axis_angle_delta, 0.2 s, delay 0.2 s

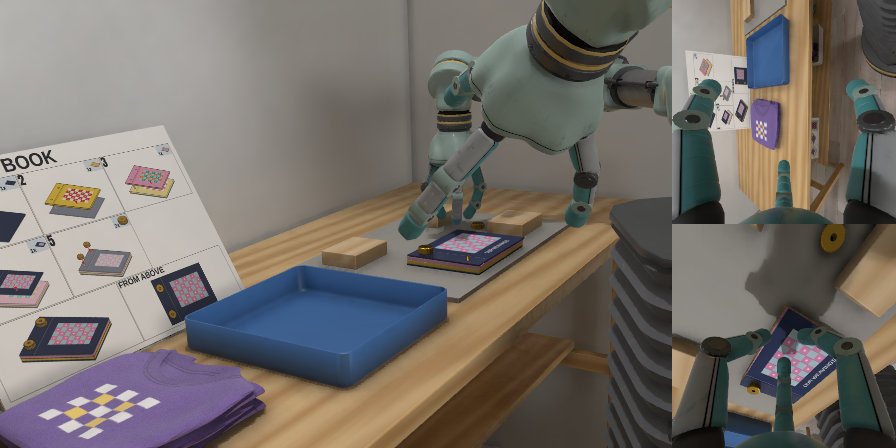R 413 -475 66, 0 0 -100, -89 46 -1, 36, tips 0 -26 146, 22 13 146, -23 13 146. L 405 289 283, 33 -66 -68, -91 -2 -41, 142, tips 0 82 147, 71 -41 147, -71 -41 147. Base. Camera 441 946 411, 13 -96 -24, -99 -12 -5

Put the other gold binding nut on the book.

right position: -1.5 -3.7 -0.1; rotation: 0.01 0.00 1.00 40.3; gripper: 3.6; thumb: 0.0 0.0 0.0; index: 0.0 0.0 0.0; middle: 0.0 0.0 0.0
left position: 0.0 0.0 0.0; rotation: -0.71 -0.70 0.13 0.1
base: 0.0 0.0 0.0
